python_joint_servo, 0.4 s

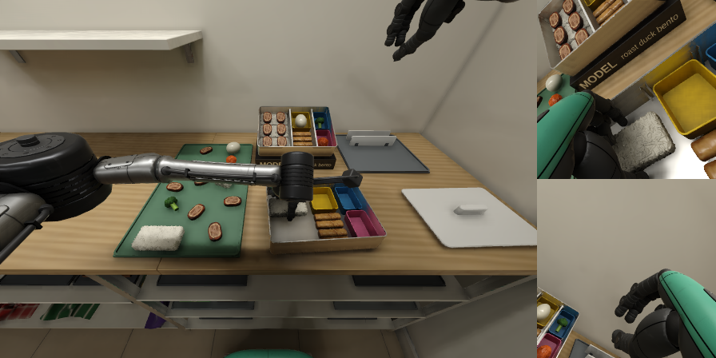R joints 143 70 -99 124 61 -68 62, 526 -221 362, 57 0 -82, 82 0 57, 14, tips 15 32 124, 24 62 126, 7 62 125, -10 40 66, -21 40 59. L joints 95 18 -93 110 47 -91 97, 463 -54 26, 2 -1 -100, -100 -6 -2, 42, tips 15 -8 124, 15 -85 126, 6 -43 74, -10 -40 66, -22 -40 59. Torso joints 224. Base. Head 0 34. Camera 154 -1 400, 74 0 -67, -1 -100 0
right.servo_j([2.490, 1.215, -1.720, 2.172, 1.059, -1.192, 1.074])
right.gripper.move(0.014)
right.move_thumb(0.015, 0.032, 0.124)
right.move_index(0.024, 0.062, 0.126)
right.move_middle(0.007, 0.062, 0.125)
right.move_ring(-0.010, 0.040, 0.066)
right.move_little(-0.021, 0.040, 0.059)
left.servo_j([1.652, 0.318, -1.630, 1.927, 0.820, -1.584, 1.688])
left.gripper.move(0.042)
left.move_thumb(0.015, -0.008, 0.124)
left.move_index(0.015, -0.085, 0.126)
left.move_middle(0.006, -0.043, 0.074)
left.move_ring(-0.010, -0.040, 0.066)
left.move_little(-0.022, -0.040, 0.059)
torso.move(0.224)
base.move(0.000, 0.000, 0.000)
head.move(-0.006, 0.591)

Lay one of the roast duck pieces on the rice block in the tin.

right.gripper.move(0.015)
right.move_thumb(0.015, 0.031, 0.125)
right.move_middle(0.007, 0.061, 0.126)
left.servo_j([1.680, 0.323, -1.581, 1.931, 0.873, -1.616, 1.657])
left.move_thumb(0.015, -0.007, 0.124)
left.move_little(-0.021, -0.039, 0.059)
head.move(-0.005, 0.590)
